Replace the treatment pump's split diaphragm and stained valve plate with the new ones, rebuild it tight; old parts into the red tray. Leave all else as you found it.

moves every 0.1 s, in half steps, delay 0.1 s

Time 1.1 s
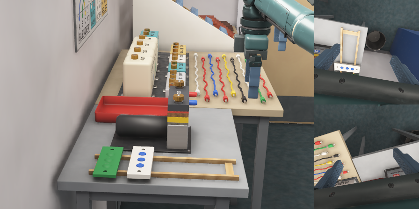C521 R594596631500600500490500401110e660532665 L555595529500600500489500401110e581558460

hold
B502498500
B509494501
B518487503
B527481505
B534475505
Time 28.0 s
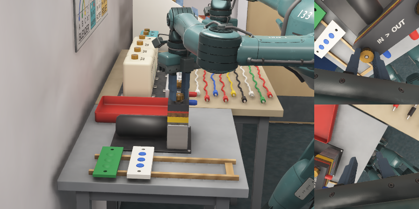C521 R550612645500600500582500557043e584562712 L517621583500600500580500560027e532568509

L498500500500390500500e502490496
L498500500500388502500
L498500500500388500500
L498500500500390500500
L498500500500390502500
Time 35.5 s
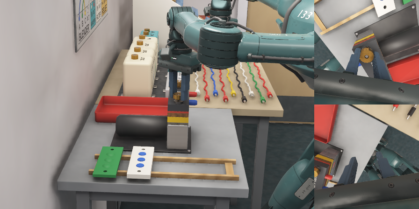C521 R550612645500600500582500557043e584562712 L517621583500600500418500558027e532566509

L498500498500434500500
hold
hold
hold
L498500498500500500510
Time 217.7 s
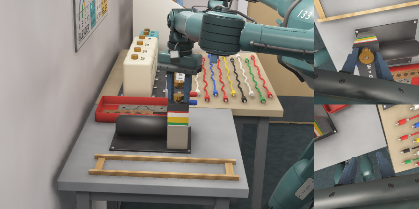C521 R547612647500600500519500598043e586563712 L517622583500600500410500543036e533560510

hold
hold
L500500500500508500500
L500500500500546500500
L500500500500588500500
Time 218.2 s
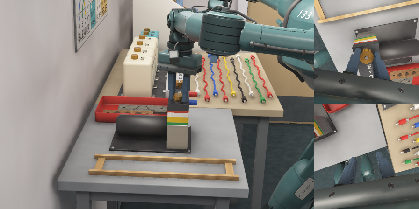C521 R547612647500600500519500598043e586563712 L517622583500600500413500549027e533560510

L500500500500608500500
L500500500498610500500
L500500500498610500500
L500500500500610500500
L500500500500612500500
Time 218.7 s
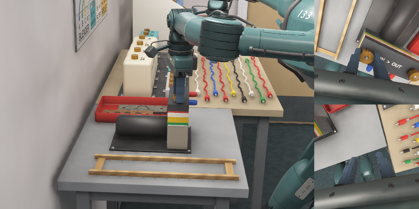C521 R547612647500600500519500598043e586563712 L516622583500600500495500600027e533562509

L500500500498612500500
L500500500498610500500e500500500
L500500498500610500500
L500500498500610502500
L500500498500610502500
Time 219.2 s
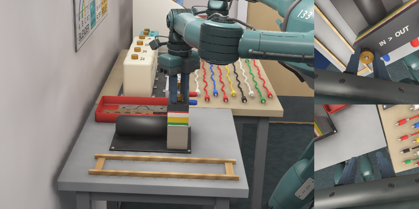C521 R547612647500600500519500598043e586563712 L517622583500600500584500555027e532564509

L500500498500612502500
L500500498500612502500
L500500498500610502500
L500500498500610502500
L500500498500610502500
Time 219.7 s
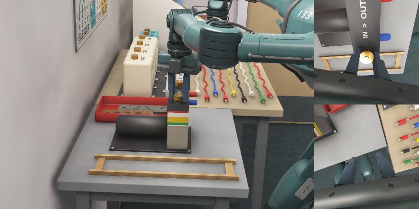C521 R547612647500600500519500598043e586563712 L517622583501600500589500455027e532566509

L500500498500610502500
L498500498500612502500
L498500500500612502500e500494502
L498500500500610502500
L498500500500610502500
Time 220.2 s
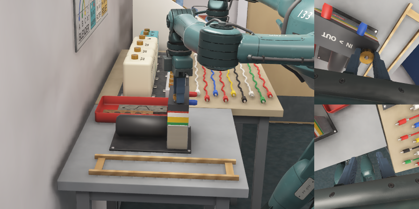C521 R548612647500600500519500598043e586563712 L517622583501600500506500400027e532567509

L498500500500610502500
L498500500500610502500
L498500500502612502500
L500500500502604502500
L500500500500564500500
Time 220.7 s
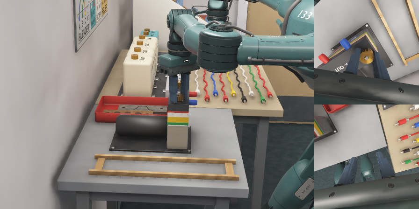C521 R547612647500600500519500598043e586563712 L517622583500600500417500444027e532568509

L500500500500524500500
hold
hold
L500500500500498500510
L500500500500498500509
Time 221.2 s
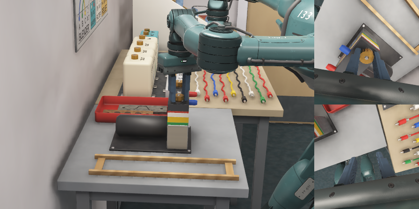C521 R547612647500600500519500598043e586563712 L517622583500600500408500461027e532569509

L500500500500500500500
hold
L500500500500492500500
L500500500500454500500
L500500500500412500500
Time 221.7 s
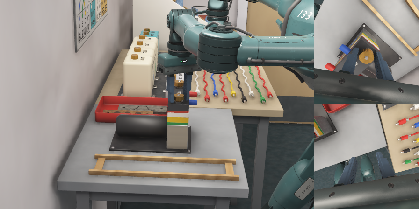C521 R547612647500600500519500598043e586563712 L517622583500600500411500454036e532569509

L500500500500394500500
L500500500500390500500
L500500500500388500500e500490502
L500500500500390500500
L500500500502390500500
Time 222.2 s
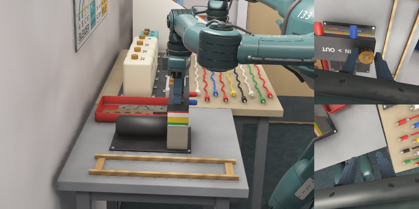C521 R547612647500600500519500598043e586563712 L516622583500600500491500400036e532567509

L500502500502390500500
L500500500500390500500
L500500500500388500500
L500500500500388500500
L500500500500390500500e500492502
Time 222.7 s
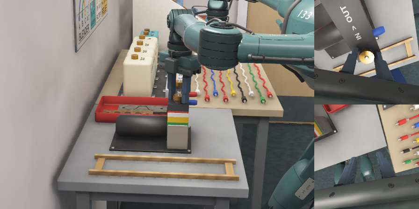C521 R547612647500600500519500598043e586563712 L516622583500600500581500442036e532567509

L500500500500390500500
L500500500500390500500
L500500500502390500500
L500500500502390500500e502486498
L500500500500390500500
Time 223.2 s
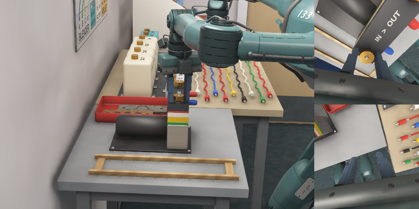C521 R547612647500600500519500598043e586563712 L517622583500600500591500541036e532565509

L500500500500388500500
L500500500500388500500
L500500500500390500500
L500500500500390500500
L500500500500390500500
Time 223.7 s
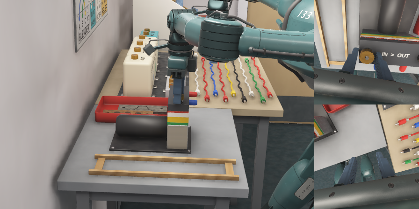C521 R547612647500600500519500598043e586563712 L517622583500600500511500599036e533563509

L500500500500390500500
L500498500500390500500
L500498500502388500500
L500500500502396500500e502488500
L500500500500436498500
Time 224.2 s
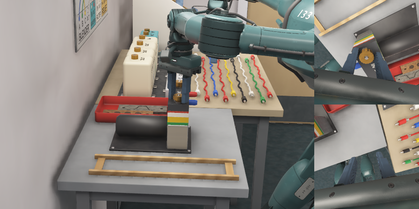C521 R547612647500600500519500598043e586563712 L517622583500600500420499559036e533561509

L500500500
L500500500500496500500
L500500500500500500464
hold
hold
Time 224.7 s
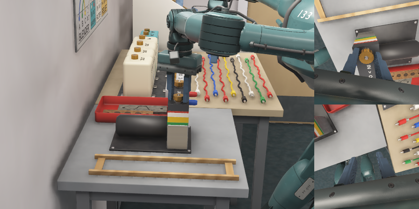C521 R547612647500600500519500598043e586563712 L516622583500600500410500543029e533560510

hold
L500500500500508500500
L500500500500544500500
L500500500500582500500
L500500500500598502500
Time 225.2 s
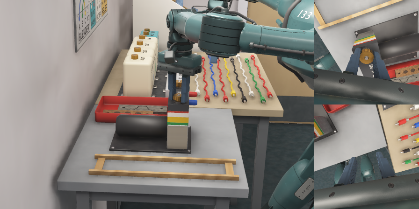C521 R547612647500600500519500598043e586563712 L516622583500600500422500563027e533560510

L500502500500602502500
L500502500500602500500
L500502500500602500500
L500502500500602500500
L500502500500602500500
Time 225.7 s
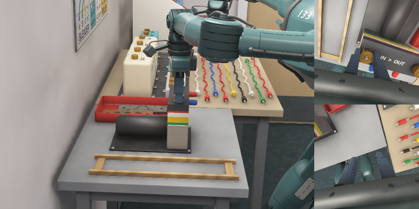C521 R547612647500600500519500598043e586563712 L516622583500600500506500600027e532563509

L500502500500604500500
L500502498500604500500
L500502498500602500500e500500500
L500502498500602500500
L500502498500602500500
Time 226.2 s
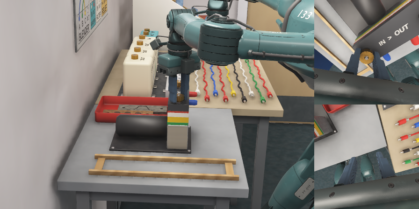C521 R547612647500600500519500598043e586563712 L516622583500600500586500551027e532564509

L500502498500602500500
L500502498500602500500
L500502498500602500500
L500502498500604500500
L500502498500604500500
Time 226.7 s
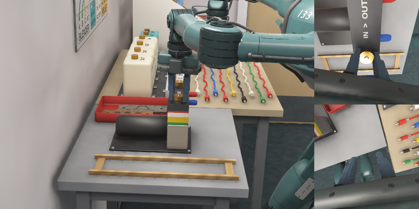C521 R547612647500600500519500598043e586563712 L517622583500600500591500458027e532566509

L498502498500602500500
L498502498500594500500
L498502498500560500500
L498502498500524500500
hold
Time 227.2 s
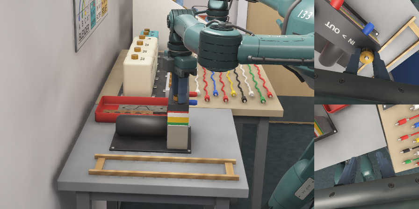C521 R548612647500600500519500598043e586563712 L517622583500600500539500408027e532568509

hold
L498502500500540500500
L498502500500574500500
L500502500500556500500
Le500490502
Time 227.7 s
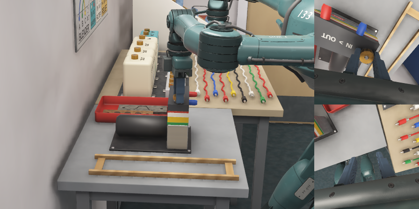C521 R547612647500600500519500598043e586563712 L516622583500600500510500400027e532568509

L500502500
L500502500500506500500
hold
hold
L500502500500504500514
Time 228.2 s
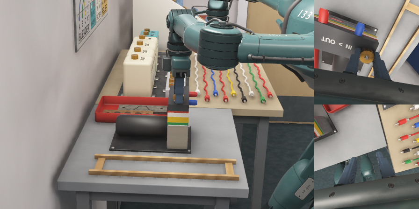C521 R547612647500600500519500598043e586563712 L516622583500600500505500400028e532567509

hold
hold
hold
L500496500
L500482500
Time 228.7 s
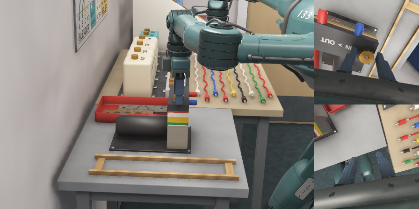C521 R547612647500600500519500598043e586563712 L516622583500600500504500400042e532567509

L502464498
L506444492
L515434479
L534444456
L549460436
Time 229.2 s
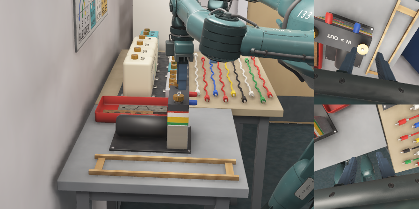C521 R547612647500600500519500598043e586563712 L519610580500600500504500400042e533562507

L556480425
L554494427
L543500444
L528502463
L515504481
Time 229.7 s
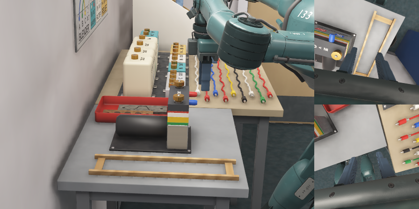C521 R547612647500600500519500598043e586563712 L532606562500600500504500400042e541560488

hold
hold
L500500500
hold
hold
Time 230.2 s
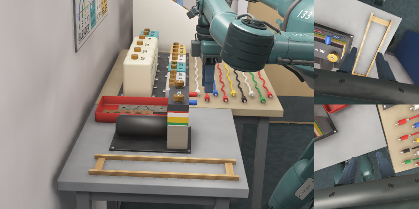C521 R547612647500600500519500598043e586563712 L533606560500600500504500400042e542560486

hold
hold
hold
hold
hold
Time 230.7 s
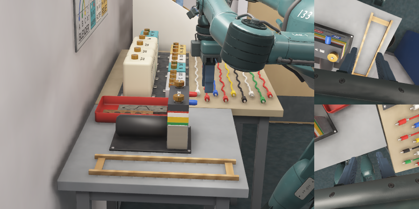C521 R547612647500600500519500598043e586563712 L533606560500600500504500400042e542560486

done
